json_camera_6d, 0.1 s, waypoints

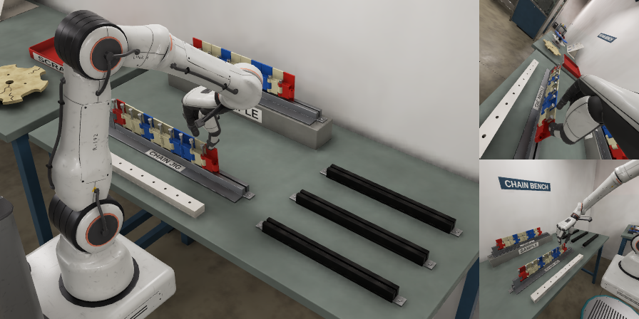R -96 -58 1690, 0 66 75, -64 -58 51, 22, tips 21 36 176, 21 98 178, 9 62 100, -14 57 90, -30 56 81. Base. Camera 1097, -2 -80 -60
{"arm": {"position": [-0.096, -0.058, 1.690], "rotation": [-0.766, 0.481, -0.426, -0.642, -0.575, 0.506], "gripper": 0.022, "thumb": [0.021, 0.036, 0.176], "index": [0.021, 0.098, 0.178], "middle": [0.009, 0.062, 0.100], "ring": [-0.014, 0.057, 0.090], "little": [-0.030, 0.056, 0.081]}, "base": [0.000, 0.000, 0.000]}

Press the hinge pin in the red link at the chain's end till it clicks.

{"arm": {"position": [-0.093, -0.061, 1.690], "rotation": [-0.784, 0.443, -0.435, -0.617, -0.632, 0.469], "gripper": 0.023, "thumb": [0.021, 0.035, 0.176], "index": [0.021, 0.097, 0.178], "middle": [0.008, 0.062, 0.102], "ring": [-0.015, 0.058, 0.093], "little": [-0.031, 0.055, 0.082]}, "base": [0.000, 0.000, 0.000]}
